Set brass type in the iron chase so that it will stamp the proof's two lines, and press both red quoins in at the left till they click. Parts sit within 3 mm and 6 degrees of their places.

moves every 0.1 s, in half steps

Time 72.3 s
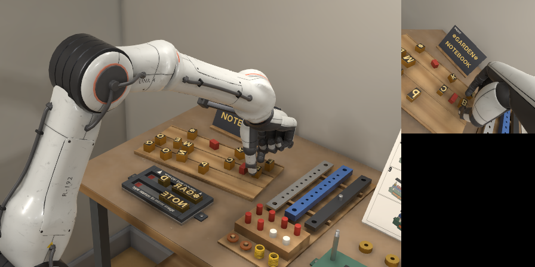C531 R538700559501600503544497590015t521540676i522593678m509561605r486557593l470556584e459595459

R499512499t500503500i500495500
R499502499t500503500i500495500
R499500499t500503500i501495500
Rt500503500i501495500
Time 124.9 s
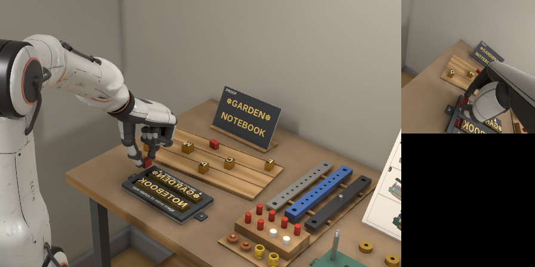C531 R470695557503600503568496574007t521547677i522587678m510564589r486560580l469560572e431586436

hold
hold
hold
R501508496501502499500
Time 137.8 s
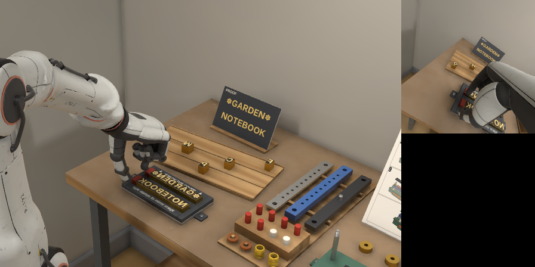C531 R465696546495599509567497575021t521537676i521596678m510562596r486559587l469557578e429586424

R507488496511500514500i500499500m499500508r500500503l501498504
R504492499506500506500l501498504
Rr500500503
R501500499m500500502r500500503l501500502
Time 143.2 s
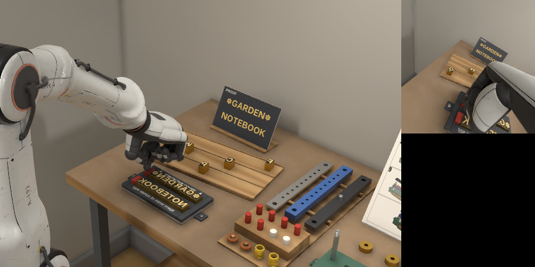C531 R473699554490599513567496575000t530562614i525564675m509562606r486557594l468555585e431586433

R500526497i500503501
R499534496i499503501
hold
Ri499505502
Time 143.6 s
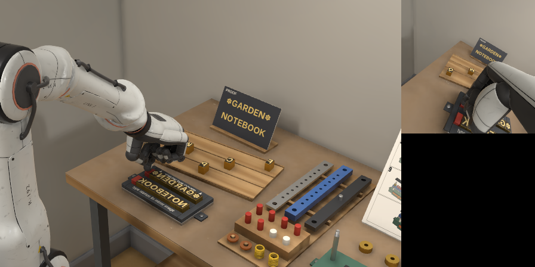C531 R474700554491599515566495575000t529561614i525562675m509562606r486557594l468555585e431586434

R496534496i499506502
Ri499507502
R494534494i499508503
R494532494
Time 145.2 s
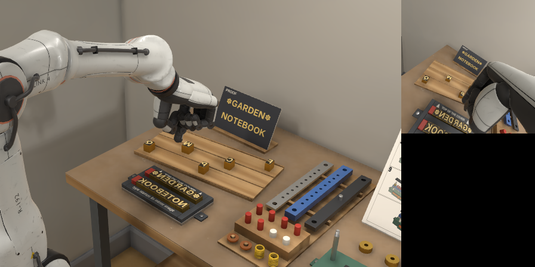C531 R492674548496600508567497574000t530563614i524569677m509562606r486557594l468555585e427586427

R567442477493502493500
R567446477494502491500
R561456480494500491500
R548468484494500494500
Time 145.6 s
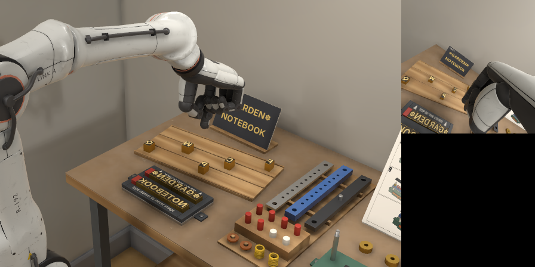C531 R506662543501600504567496574000t530563614i524568677m509562605r486557594l468555585e428586429

R527484490
R510494496
hold
hold
hold
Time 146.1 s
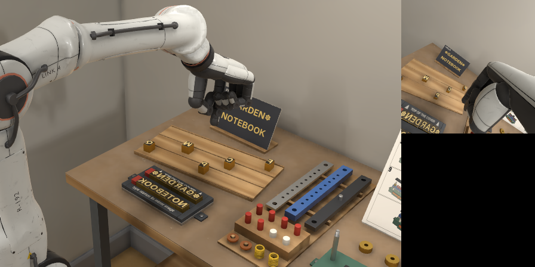C531 R510660542502600503567497574000t530563614i524568677m509562606r486557594l468555585e429586430

hold
Rt500500502i500503501m500500501
Rt499499521i499521505m499501513r500499505l500500501
Rt496477552i500546506m498512541r499501532l501497517
Rt493438559i502561502m497550565r497535569l499511551
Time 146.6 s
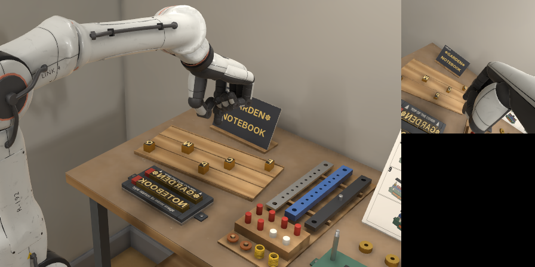C531 R510660542502600503567496574000t528560638i523590682m508562622r486555604l469553589e428586430

Rt494430539i505553497m498581556r497572570l493555567
Rt496446511i506537494m499572529r498588543l491586544
Rt499475497m500540505r500551513l495571512
Rt499491497m500514499r500523499l499538493
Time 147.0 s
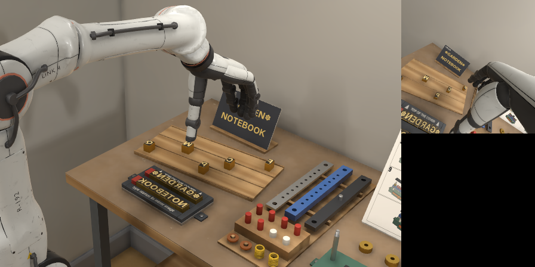C531 R510660542502600503567496574136t522488676i530646678m506644679r483639675l460630653e429586430

Rr500510498l500516493
Rl499510495
hold
hold
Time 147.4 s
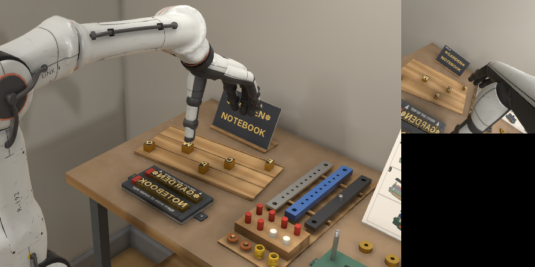C531 R510660542502600503567496574136t521485675i530649677m506649678r483649673l461644647e428586430

hold
hold
hold
hold
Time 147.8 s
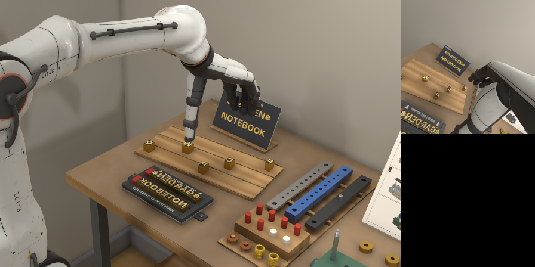C531 R510660542502600503567496574136t521485675i530649677m506649678r483649673l461645647e428586430

hold
hold
hold
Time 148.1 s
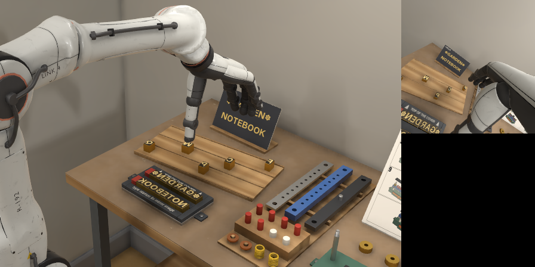C531 R510660542502600503567496574136t521485675i530649677m506649678r483649673l461645647e428586430

hold
hold
hold
hold
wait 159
done
